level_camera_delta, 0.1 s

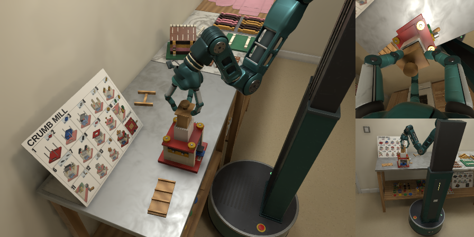R 25 594 682, -4 100 -5, 98 5 19, 54, tips 0 -36 152, 29 17 152, -32 18 152. Base. Camera 1700, 0 69 72, 100 0 0

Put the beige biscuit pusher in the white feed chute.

R498500498500500500485t499513496i493492497m514485494 B500500500
